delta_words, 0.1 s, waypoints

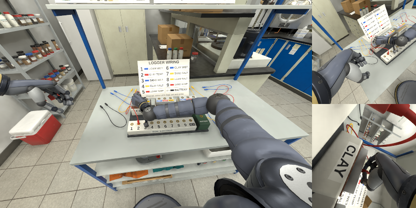R -103 449 556, 17 24 96, -98 -7 19, 0, tips 15 36 105, 19 56 108, 6 45 63, -10 43 56, -22 42 51. L -337 266 277, 33 94 -6, -19 0 -98, 26, tips 15 -26 124, 21 -67 125, 4 -67 125, -12 -68 122, -28 -70 109. Base. Head -19 43. Camera 569, 0 68 73, 100 0 0

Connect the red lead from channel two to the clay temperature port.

R right 2 down 5 tipnear 1 tipright 1t501498500i500501500m500500500r500500500l500500500 L down 1 away 2 tipaway 0 close 1t500499500i500500501r500500500l500500500 B500500500
